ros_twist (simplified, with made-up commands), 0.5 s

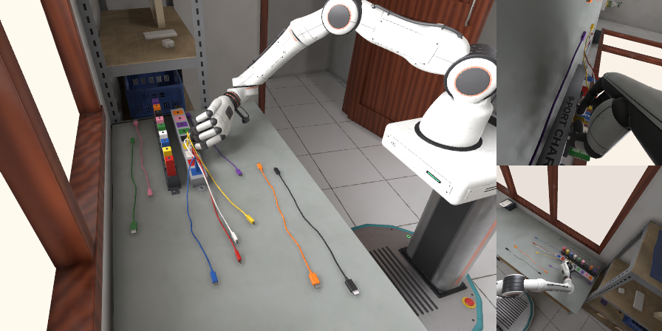R 739 -349 46, 92 -4 -40, 7 99 7, 5, tips 23 47 156, 26 82 158, 9 64 89, -15 61 79, -32 59 72. Base. Camera 837 585 651, -25 -76 -61, -95 31 0

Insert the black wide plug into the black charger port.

twist: {linear: {x: -0.009, y: -0.001, z: 0.002}, angular: {x: 0.00, y: 0.00, z: 0.00}}
gripper: {position: 0.006}
thumb: {thumb_x: 0.002, thumb_y: 0.001, thumb_z: -0.002}
index: {index_x: -0.001, index_y: 0.005, index_z: -0.002}
middle: {middle_x: -0.001, middle_y: 0.000, middle_z: 0.023}
ring: {ring_x: 0.001, ring_y: -0.007, ring_z: 0.021}
little: {little_x: 0.000, little_y: -0.006, little_z: 0.019}
cmd_vel: {linear: {x: 0.000, y: 0.000}, angular: {z: 0.000}}
